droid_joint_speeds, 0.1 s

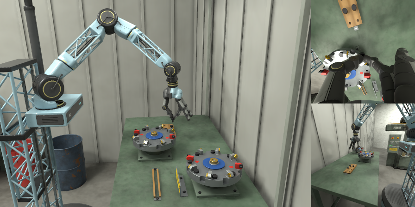R joints -37 46 -42 99 39 50 -4, 742 97 1047, 1 1 -100, 95 -31 1, 0, tips 0 -12 176, 30 103 173, 0 10 179, -30 98 175. Torso joints 625. Base. Camera 631 -1371 1595, 0 95 -31, 100 -1 -3

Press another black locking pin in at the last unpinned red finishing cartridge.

[0.30, -0.13, -0.09, 0.19, 0.07, -0.08, -0.39, 1.00, 0.000, 0.000, 0.000, 0.000, 0.000, 0.000, 0.000, 0.000, 0.000, 0.000, 0.000, 0.000, -0.016, 0.000, 0.000, 0.00]
